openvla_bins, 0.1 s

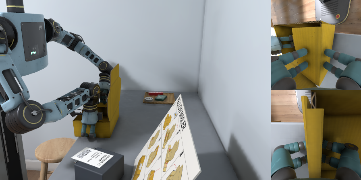R -197 214 1055, -3 96 28, 9 -28 96, 3, tips 19 -10 107, 19 9 106, -19 9 105, -19 -10 105. L -176 89 1247, -6 94 -33, 8 33 94, 35, tips 19 25 110, 19 -26 111, -19 -26 111, -19 26 110. Base. Camera 501, 0 -96 -28

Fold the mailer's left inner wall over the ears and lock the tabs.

128 128 128 128 128 128 0 128 128 128 128 128 128 128 128 128 128 128 128 128 131 129 141 127 126 69 128 123 124 128 124 129 128 124 129 128 122 124 128 128 128
